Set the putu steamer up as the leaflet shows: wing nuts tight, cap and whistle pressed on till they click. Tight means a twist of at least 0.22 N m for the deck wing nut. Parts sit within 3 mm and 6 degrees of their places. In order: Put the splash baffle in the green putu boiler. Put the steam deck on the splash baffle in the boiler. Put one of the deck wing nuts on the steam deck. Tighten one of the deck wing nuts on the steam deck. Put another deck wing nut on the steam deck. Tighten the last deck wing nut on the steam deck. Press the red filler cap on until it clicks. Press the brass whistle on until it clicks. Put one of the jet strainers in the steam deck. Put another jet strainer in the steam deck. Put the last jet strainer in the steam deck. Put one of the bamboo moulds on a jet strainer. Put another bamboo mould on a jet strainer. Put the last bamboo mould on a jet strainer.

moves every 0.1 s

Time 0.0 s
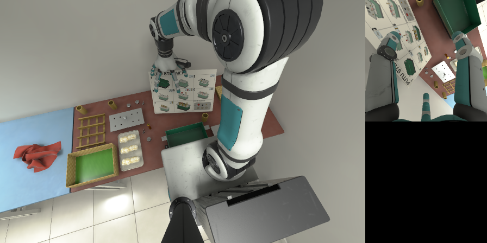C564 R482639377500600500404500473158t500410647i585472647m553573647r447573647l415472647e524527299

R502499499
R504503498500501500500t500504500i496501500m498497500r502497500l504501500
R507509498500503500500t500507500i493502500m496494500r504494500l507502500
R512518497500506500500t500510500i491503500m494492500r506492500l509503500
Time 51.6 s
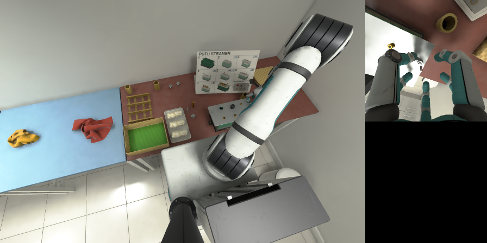C564 R618699381500600500597500475070t500456647i540487646m525534647r475534646l460487647e578557331

R509499509t500503499
R513499508
R515499503
R515499496t500503499
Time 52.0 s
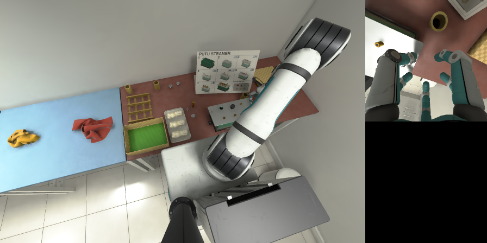C564 R623699384500600500597500475070t500456647i540487647m525534647r475534646l460487647e580560331

R513499490t500504499
R508499485t500505499
R502499482t500506499
R495499482
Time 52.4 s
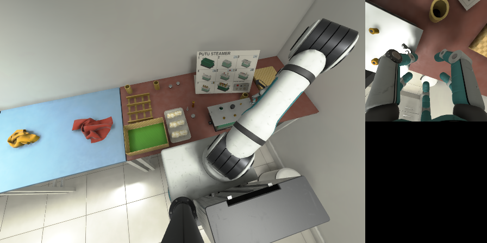C564 R626699378500600500597500474067t500460646i540487647m525534647r475534646l460487647e582559329

R489499485
R484500490
R481500496t500498500
R482500503t500496501
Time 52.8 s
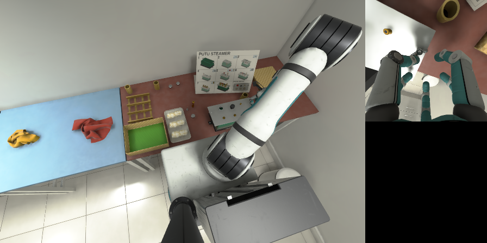C564 R620699376500600500597500474064t500465645i540487647m525534647r475534646l460487647e580556328

R485500509t500494501
R491501513t500492502
R497500515t500491502
R504499515t500493502
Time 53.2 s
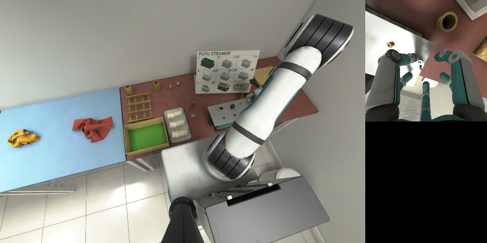C564 R618699382500600500597500475069t500457647i540487647m525534647r475534646l460487647e579557331

R511499512t500496501
R514500505
R516499499t500501500
R514499492t500503500
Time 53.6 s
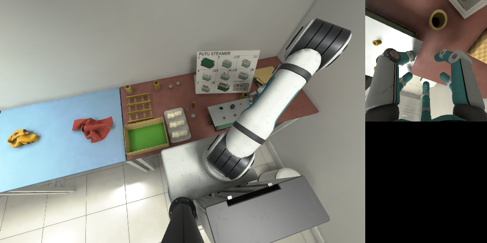C564 R624700383500600500597500475072t500452648i540487647m525534647r475534646l460487647e581560331

R510499487t500505499
R504499483t500507499
R498500482t500508498
R490500483t500506499
